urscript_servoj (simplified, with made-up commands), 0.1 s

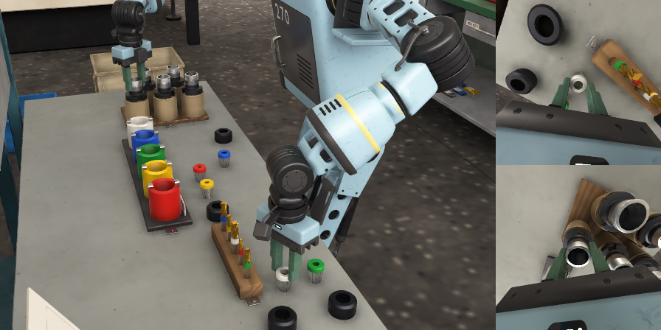R joints 102 46 -112 98 -92 69 -73, 466 -264 126, 0 0 -100, -82 -57 0, 40. L joints 105 85 -130 93 -91 55 -147, 322 575 47, 0 0 -100, 43 -90 0, 31. Torso joints 505. Base. Camera 652 1358 727, -27 -83 -48, -95 31 0
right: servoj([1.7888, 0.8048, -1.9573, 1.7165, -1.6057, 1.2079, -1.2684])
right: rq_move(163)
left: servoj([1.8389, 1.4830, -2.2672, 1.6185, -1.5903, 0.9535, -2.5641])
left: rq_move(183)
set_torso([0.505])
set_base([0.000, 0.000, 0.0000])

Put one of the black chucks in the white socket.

right: servoj([1.8388, 0.8228, -1.9300, 1.7462, -1.5715, 1.2635, -1.2688])
right: rq_move(182)
left: servoj([1.8370, 1.4837, -2.2687, 1.6181, -1.5905, 0.9500, -2.5650])
left: rq_move(205)
set_base([0.000, 0.000, -0.0001])
